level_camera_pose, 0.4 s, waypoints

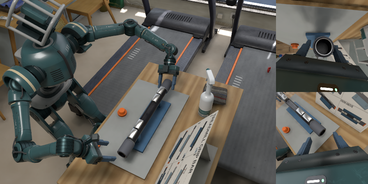R -183 915 544, 64 71 31, 44 0 -90, 72. L 89 996 982, -19 66 -73, 85 -26 -46, 72. Base. Camera 1082, -5 72 69, 100 7 0
R454729386564571531544500410072 L522749496481566427585474454072 B500500500

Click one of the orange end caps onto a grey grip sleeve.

R449731390563571531545500411058 L524744500481566427585474454072
